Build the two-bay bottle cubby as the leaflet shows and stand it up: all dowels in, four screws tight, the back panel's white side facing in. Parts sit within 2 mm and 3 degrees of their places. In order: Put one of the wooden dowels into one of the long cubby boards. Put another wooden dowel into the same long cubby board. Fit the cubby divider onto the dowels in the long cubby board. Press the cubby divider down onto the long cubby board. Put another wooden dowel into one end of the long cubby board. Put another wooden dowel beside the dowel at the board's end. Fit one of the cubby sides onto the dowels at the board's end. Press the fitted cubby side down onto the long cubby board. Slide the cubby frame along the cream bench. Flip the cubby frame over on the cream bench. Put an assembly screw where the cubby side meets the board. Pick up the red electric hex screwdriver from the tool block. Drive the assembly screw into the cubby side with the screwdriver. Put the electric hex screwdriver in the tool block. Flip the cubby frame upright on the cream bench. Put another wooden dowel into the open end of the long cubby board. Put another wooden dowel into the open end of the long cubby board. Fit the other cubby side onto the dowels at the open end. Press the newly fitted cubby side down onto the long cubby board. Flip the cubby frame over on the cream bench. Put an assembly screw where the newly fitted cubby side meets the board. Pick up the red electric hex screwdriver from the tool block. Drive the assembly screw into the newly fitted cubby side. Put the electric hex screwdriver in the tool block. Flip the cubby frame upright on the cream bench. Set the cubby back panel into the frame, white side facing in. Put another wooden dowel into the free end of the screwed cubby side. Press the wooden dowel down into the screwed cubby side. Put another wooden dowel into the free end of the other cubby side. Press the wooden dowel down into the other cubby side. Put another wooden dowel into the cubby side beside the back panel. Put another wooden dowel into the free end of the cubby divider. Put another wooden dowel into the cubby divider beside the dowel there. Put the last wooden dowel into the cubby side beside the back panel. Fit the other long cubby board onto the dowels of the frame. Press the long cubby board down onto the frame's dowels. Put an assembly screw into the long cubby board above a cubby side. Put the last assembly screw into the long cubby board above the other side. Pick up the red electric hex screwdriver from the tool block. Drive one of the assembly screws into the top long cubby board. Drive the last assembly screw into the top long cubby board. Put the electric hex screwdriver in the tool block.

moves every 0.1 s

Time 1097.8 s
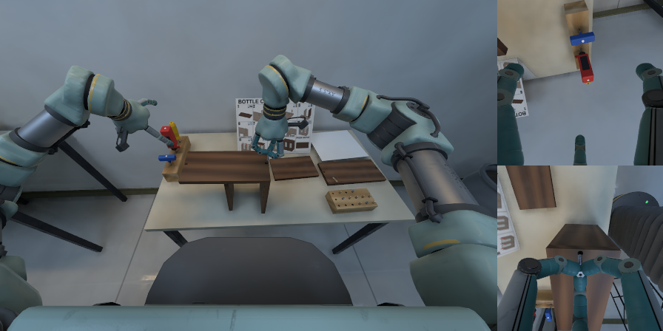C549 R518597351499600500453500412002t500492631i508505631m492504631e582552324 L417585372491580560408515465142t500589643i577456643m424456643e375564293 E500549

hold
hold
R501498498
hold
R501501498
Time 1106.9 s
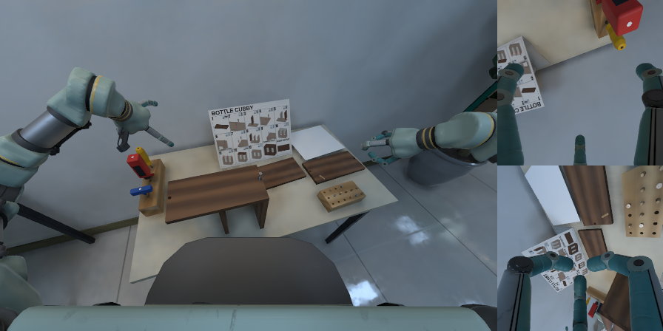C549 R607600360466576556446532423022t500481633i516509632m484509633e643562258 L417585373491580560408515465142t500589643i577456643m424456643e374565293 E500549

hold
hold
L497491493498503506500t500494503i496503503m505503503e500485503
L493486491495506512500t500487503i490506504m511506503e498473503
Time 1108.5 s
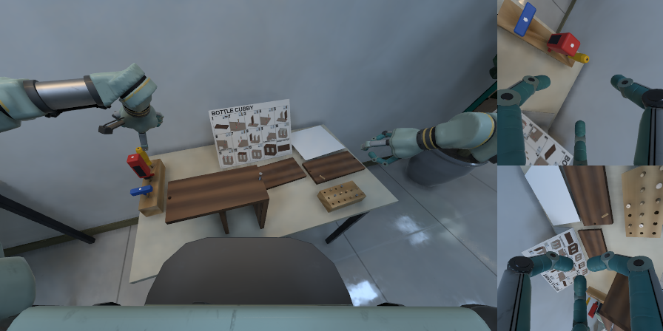C549 R607600360466576556446532423022t500481633i516509632m484509633e642562258 L411587369453580537415447507094t500556647i547472647m453473646e383532302 E500549

L499516502481510518500t500500499i499501500m501500500
L499517503481510518500i499501500m501501500
L499518503480510517500t500495500i496502500m503502500
L500519503481510516500t500497500i501499500m499499500
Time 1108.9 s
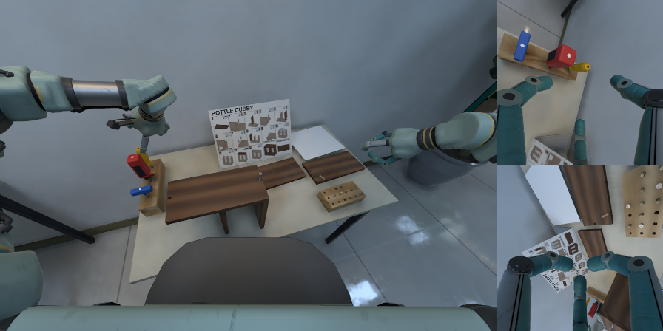C549 R607600360466576556446532423022t500481633i516509632m484509633e642562258 L411592370441576527429435528087t500554646i544475647m456475647e392528309 E500549

L500519502480509514500
L500519502480509514500
L500519502479508513500
L500519502478508513500m499500500
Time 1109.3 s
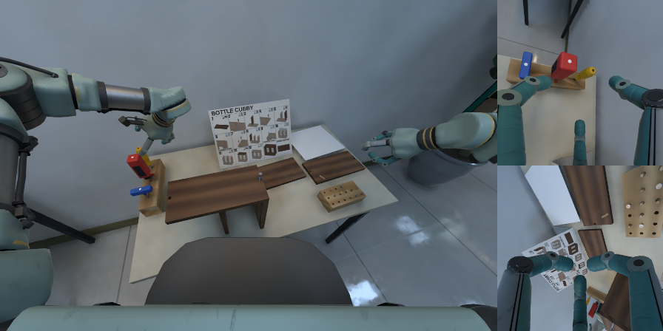C549 R607600360466576556446532423022t500481633i516509632m484509633e642562258 L411599371432571516443434549090t500553646i546473647m455473647e402529316 E500549

L500520502477508513500
L500521502476508512500
L500521502476508512500
L500521501476507511500
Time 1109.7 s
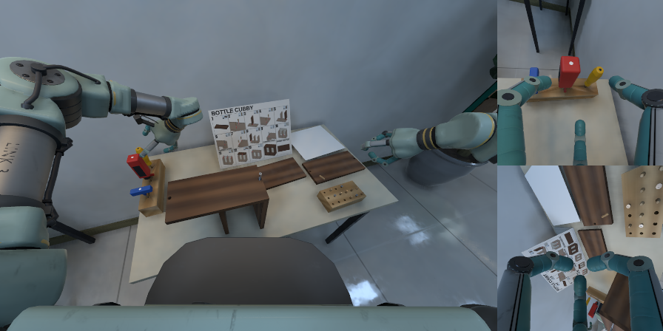C549 R607601360466576556446532423022t500481633i516509632m484509633e642562258 L410605371423564505457443570090t500553646i546473647m454474647e413532322 E500549

L499520500477507510500
L498520499477506509500
L497520498477505508500
L497520498476505508500
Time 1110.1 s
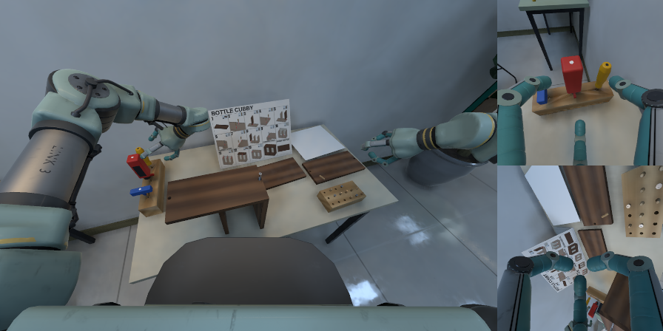C549 R607600360466576556446532423022t500481633i516509632m484509633e642562258 L410612371417555495467459585090t500553646i546473647m454474647e423538326 E500549

L495519497476504507500
L494519496476504506500
L491519494476503506500e522535506
L488519491476503505500e515538503
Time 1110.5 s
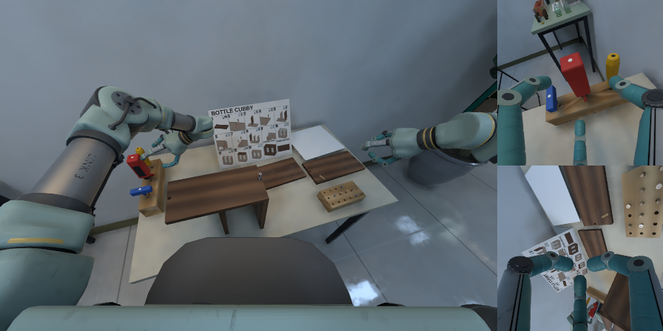C549 R607600360466576556446532423022t500481633i516509632m484509633e642562258 L408618370413546484473481594090t500553646i546473647m454474647e432546329 E500549

L484519489477502505500
L482517487479501504500
L486512489485501503500
hold
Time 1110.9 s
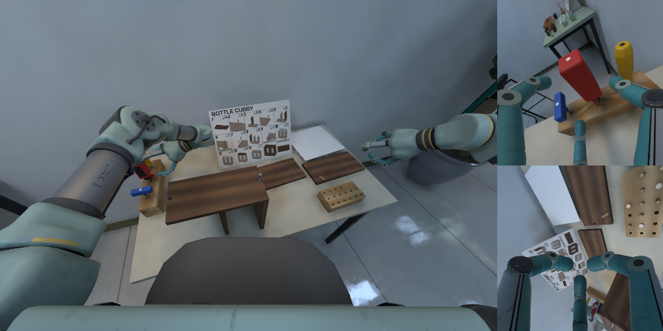C549 R607601360466576556446532423022t500481633i516509632m484509633e642562258 L403624367411538477475500597090t500553646i546473647m454474647e435557329 E500549

hold
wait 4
L498499499
L497499499
hold
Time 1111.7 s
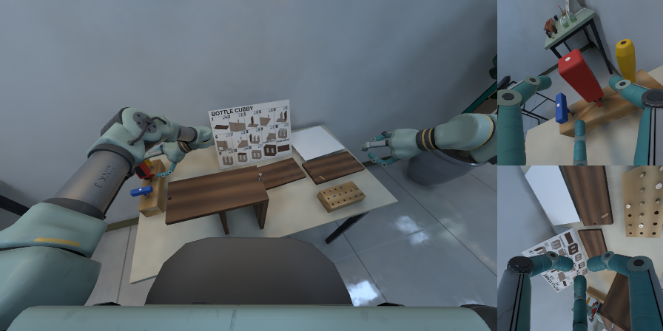C549 R607601360466576556446532423022t500481633i516509632m484509633e642562258 L403624367410537476475501597090t500553646i546473647m454474647e435558329 E500549

L498499498
hold
hold
hold
L491503496500499500500t500499500i499501500m501500500
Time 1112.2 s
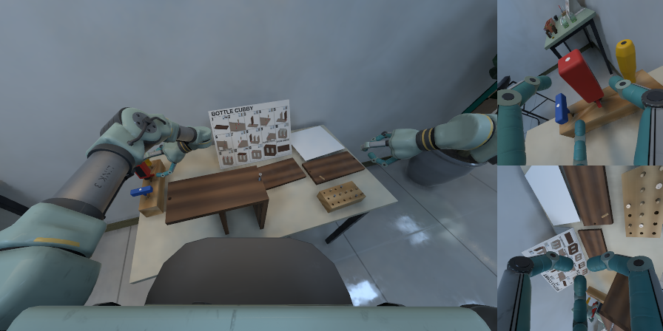C549 R607601360466576556446532423022t500481633i516509632m484509633e642562258 L402624367410537476475501597090t500553646i546473647m454474647e434558329 E500549

L483507494501498500500e487513497
L475510491
L472511490
L472510490
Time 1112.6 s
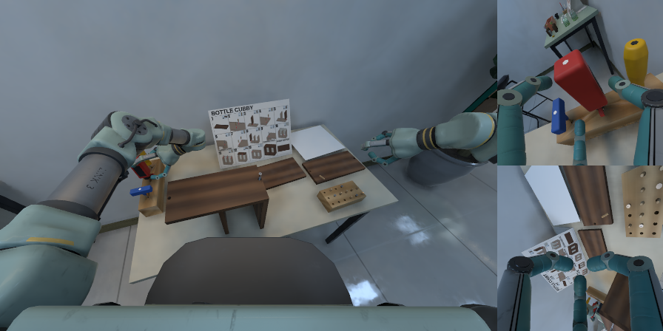C549 R607600360466576556446532423022t500481633i516509632m484509633e642562258 L395626364411537475473501596089t500553646i545474647m455474647e429559328 E500549

L476509492
L483506494
hold
hold
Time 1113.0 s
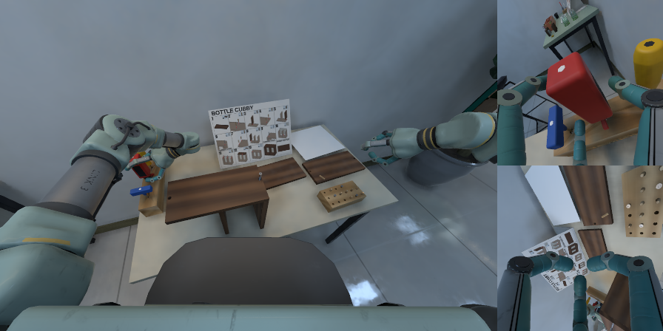C549 R607600360466576556446532423022t500481633i516509632m484509633e642562258 L391629363411537475473500596089t500552646i545474647m455474647e425561327 E500549

hold
hold
Lt500491500i493504500m507505500
Lt500488500i490506500m510506500
Lt500488500i490506500m510506500
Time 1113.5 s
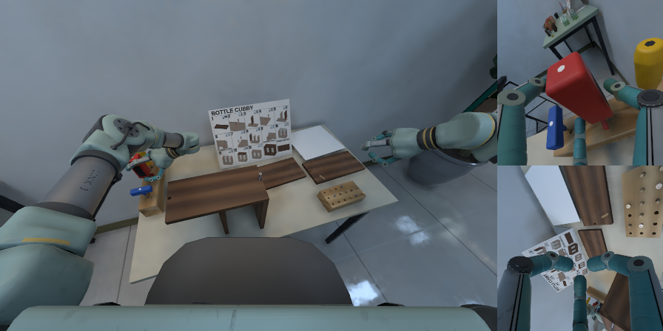C549 R607600360466576556446532423022t500481633i516509632m484509633e642562258 L390629363411537475473501596072t500543646i538478647m462478647e424561327 E500549

Lt500488500i490506500m510506500
Lt500488500i489506500m510506500
Lt500488500i489506500m510506500
Lt500501500i489507500m499500500
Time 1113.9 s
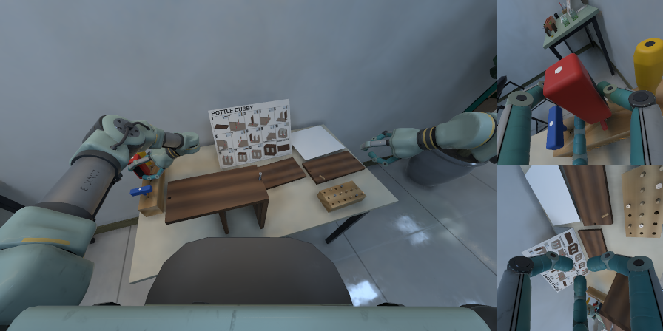C549 R607600360466576556446532423022t500481633i516509632m484509633e642562258 L390629363411537475473500596055t500535648i530481648m469482647e424561327 E500549

Li488508499m499500499
Lt500482494i482512492m519512492
Lt500466486i468520479m537521480
Lt500456477i459526464m544526467
